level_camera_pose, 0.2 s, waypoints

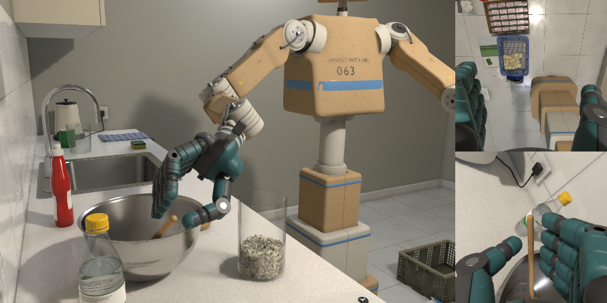R -85 244 629, -45 48 -75, -80 -59 10, 29, tips 0 -28 181, 43 26 183, 14 26 183, -14 26 183, -43 26 183. L 912 324 987, 0 100 0, -91 0 -43, 156, tips 0 97 180, 43 -93 183, 14 -93 183, -14 -93 183, -43 -93 183. Camera 425, 0 22 98, 100 0 0
R479561407455548425420441510029t500500500i500500500m500500500r500500500l500500500 L728581497500600500409500457156t500500500i500500500m500500500r500500500l500500500

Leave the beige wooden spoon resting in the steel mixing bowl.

R481558411455549425420441509032t500498500i500501500m500501500r500501500l500501500 L728581497500600500410500457156
